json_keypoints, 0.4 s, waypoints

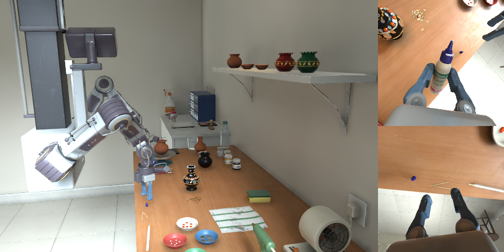R 339 -89 91, 0 -1 -100, 38 -93 1, 38. L 368 121 136, 26 -50 -82, -85 -53 5, 24. Base. Camera 302 -1251 611, 18 96 -21, 98 -18 -1
{"right": {"points": [339.3, -87.8, 210.7, 328.1, -61.8, 90.5, 349.9, -115.5, 90.9]}, "left": {"points": [336.4, 181.3, 234.5, 349.5, 109.5, 136.8, 386.6, 132.5, 134.6]}, "base": [0.0, 0.0, 0.000]}

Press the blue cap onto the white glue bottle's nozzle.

{"right": {"points": [338.8, -12.5, 180.9, 327.9, 14.2, 60.8, 349.8, -39.6, 61.0]}, "left": {"points": [321.5, 223.2, 243.5, 333.2, 136.8, 158.3, 373.1, 152.9, 158.3]}, "base": [0.0, 0.1, 0.000]}
